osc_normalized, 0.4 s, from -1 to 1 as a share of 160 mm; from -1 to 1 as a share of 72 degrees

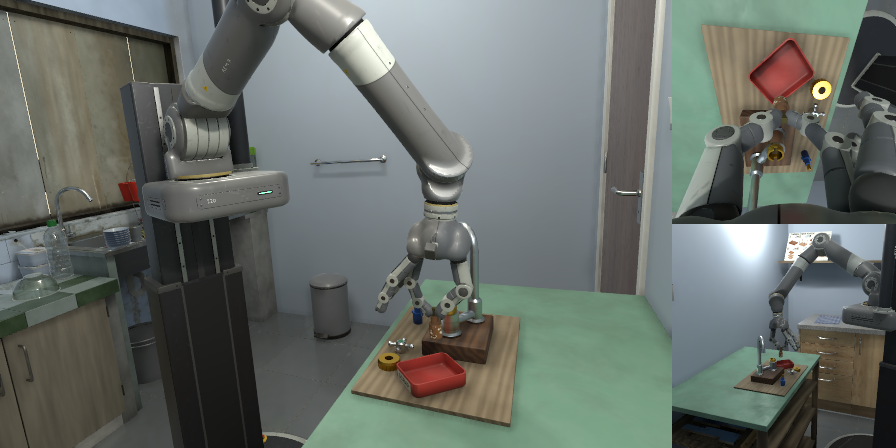R 507 240 148, -8 -4 -100, -90 -43 9, 0, tips 0 -13 174, 30 96 176, 0 10 177, -30 102 174. Base. Camera 980 -363 473, -77 61 -20, 63 77 -8

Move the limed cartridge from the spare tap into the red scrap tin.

[0.069, -0.181, -0.206, 0.000, 0.000, 0.000, 1.00, 0.000, 0.000, 0.000, 0.000, 0.000, 0.000, 0.000, 0.000, 0.000, 0.000, 0.000, 0.000, 0.000, 0.000, 0.000]
